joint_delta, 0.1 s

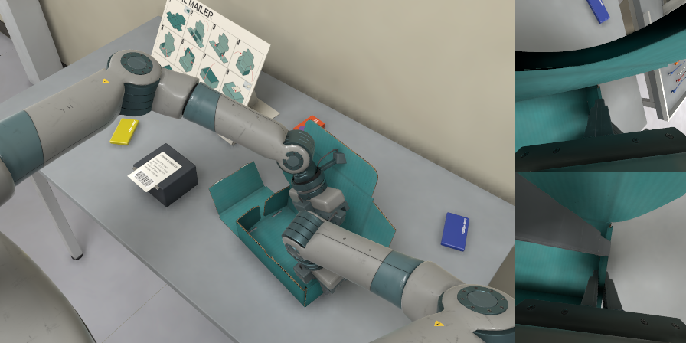R joints 79 26 -111 106 57 -72 100, 578 -109 26, 25 -7 -96, -16 -99 3, 10. L joints 82 14 -107 79 104 -41 47, 633 -107 91, -1 -55 -84, -16 -83 54, 0. Torso joints 780. Base. Camera 70 -372 1038, 49 44 -75, 66 -75 -1

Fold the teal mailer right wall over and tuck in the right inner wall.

R498490496490503492497497 L489480475480472512517500 T498 B500500500
